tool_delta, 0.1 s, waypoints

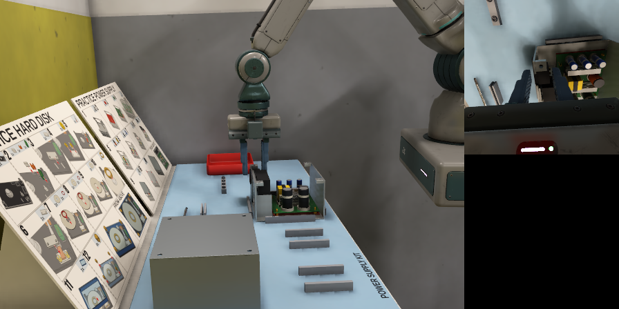R 41 278 994, 0 100 0, 100 0 3, 31. Base. Camera 369, -1 24 97, 100 3 0

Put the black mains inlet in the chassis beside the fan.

R500500500500500500501 B500500500
